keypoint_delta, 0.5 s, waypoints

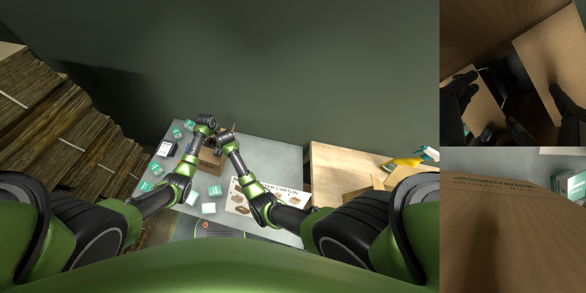R -18 810 438, -24 97 -7, -13 -10 -99, 31, tips 0 -24 145, 12 24 147, -12 23 146. L -60 804 522, -19 98 2, 80 15 59, 114, tips 0 68 146, 12 -63 147, -12 -63 147. Base. Head 0 60. Camera 1041, 0 87 50, 100 0 0

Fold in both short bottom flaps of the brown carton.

R502502505500499496501500505t500501500i500498500m500500500 L486505482520494523498510507t500510499i500491500m500491500 B500500500
